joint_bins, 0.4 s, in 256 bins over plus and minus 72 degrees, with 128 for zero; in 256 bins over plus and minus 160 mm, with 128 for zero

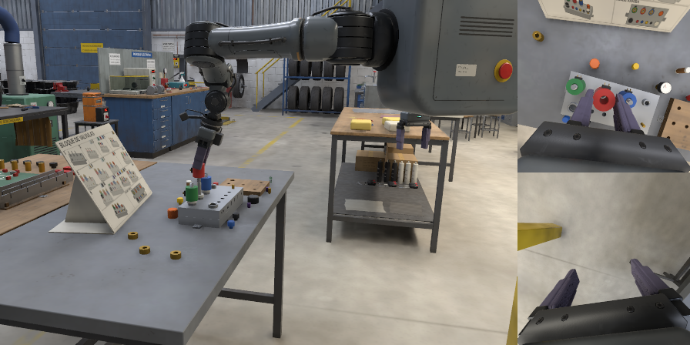R joints 101 43 -116 93 -71 7 139, 518 -289 205, 0 0 -100, 0 100 0, 94. L joints 88 59 -104 84 -74 -16 1, 525 490 173, 12 27 -96, 91 -42 0, 38. Torso joints 539. Base. Camera -891 730 485, 93 -29 -23, -29 -96 2

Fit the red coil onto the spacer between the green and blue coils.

128 128 128 128 128 128 128 255 124 127 127 126 132 127 127 88 128 128 128 128
